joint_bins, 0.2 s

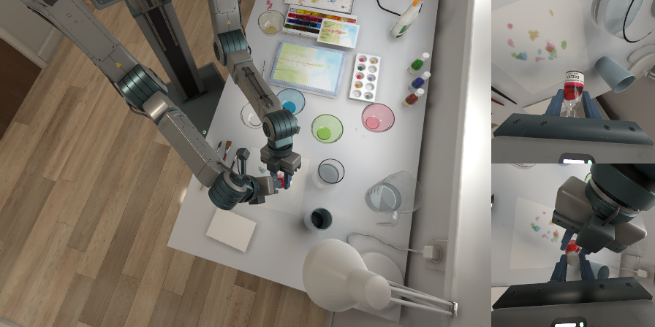R joints 53 -16 41 -156 84 -143, 761 77 164, 5 58 -81, 40 73 55, 22. L joints 32 -10 75 1 -76 -63, 759 108 127, 50 -19 -85, 81 45 38, 36. Torso joints 798. Camera 868 -22 887, -27 8 -96, 45 89 -6

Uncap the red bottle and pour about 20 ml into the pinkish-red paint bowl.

127 129 133 128 132 129 37 128 130 128 130 128 127 71 128
